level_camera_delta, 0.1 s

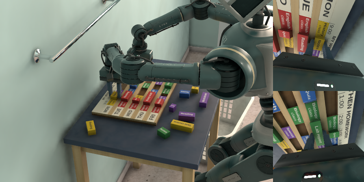R -13 946 1689, 0 100 0, -95 0 32, 29. L -125 948 1517, 1 100 0, -95 1 32, 29. Base. Camera 983, -2 52 85, 100 3 0

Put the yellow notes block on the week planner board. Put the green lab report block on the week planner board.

R500503500500500500488 L500503500500500500488 B500500500
